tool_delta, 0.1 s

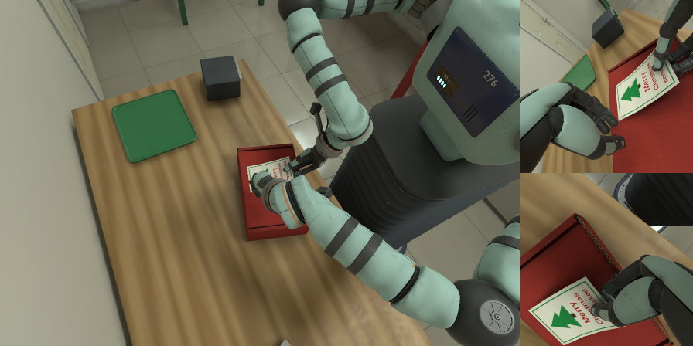R 104 653 372, -85 47 -22, 46 88 10, 0, tips 13 34 104, 18 43 105, 4 43 105. L 41 629 286, 0 100 0, 55 0 -84, 12, tips 13 -27 105, 18 -52 105, 3 -52 105. Base. Camera 759, 4 87 48, 100 -5 0

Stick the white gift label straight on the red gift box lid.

R501506503500499500500t501510496i499494498m500497498 L515462508500500500501t500501500i500500500m500500500 B500500500
